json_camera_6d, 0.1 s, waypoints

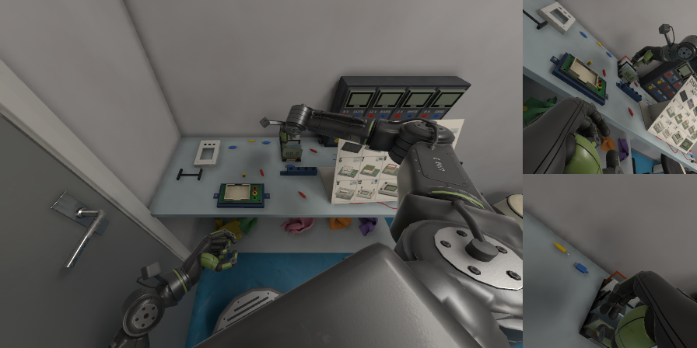R 95 -127 749, 0 62 78, -1 -78 62, 13, tips 16 33 124, 24 60 125, 7 61 125, -10 40 65, -21 39 59. L -60 193 467, 97 1 24, 20 56 -80, 10, tips 17 -29 106, 18 -65 108, 6 -43 74, -10 -40 66, -21 -39 60. Base. Head -25 49. Camera 596, 0 -65 -76
{"right": {"position": [0.095, -0.127, 0.749], "rotation": [-1.000, 0.002, -0.008, -0.006, -0.783, 0.622], "gripper": 0.013, "thumb": [0.016, 0.033, 0.124], "index": [0.024, 0.060, 0.125], "middle": [0.007, 0.061, 0.125], "ring": [-0.010, 0.040, 0.065], "little": [-0.021, 0.039, 0.059]}, "left": {"position": [-0.060, 0.193, 0.467], "rotation": [0.141, -0.827, -0.544, 0.198, 0.562, -0.803], "gripper": 0.010, "thumb": [0.017, -0.029, 0.106], "index": [0.018, -0.065, 0.108], "middle": [0.006, -0.043, 0.074], "ring": [-0.010, -0.040, 0.066], "little": [-0.021, -0.039, 0.060]}, "base": [0.000, 0.000, 0.000], "head": [-0.436, 0.864]}

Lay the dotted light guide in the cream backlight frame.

{"right": {"position": [0.112, -0.143, 0.761], "rotation": [-1.000, -0.022, -0.022, 0.002, -0.755, 0.655], "gripper": 0.005, "thumb": [0.015, 0.036, 0.123], "index": [0.023, 0.058, 0.124], "middle": [0.006, 0.059, 0.124], "ring": [-0.010, 0.040, 0.063], "little": [-0.021, 0.039, 0.057]}, "left": {"position": [-0.060, 0.193, 0.466], "rotation": [0.140, -0.826, -0.546, 0.196, 0.564, -0.802], "gripper": 0.010, "thumb": [0.017, -0.029, 0.107], "index": [0.018, -0.064, 0.108], "middle": [0.006, -0.044, 0.073], "ring": [-0.010, -0.041, 0.066], "little": [-0.022, -0.039, 0.059]}, "base": [0.000, 0.000, 0.000], "head": [-0.418, 0.861]}
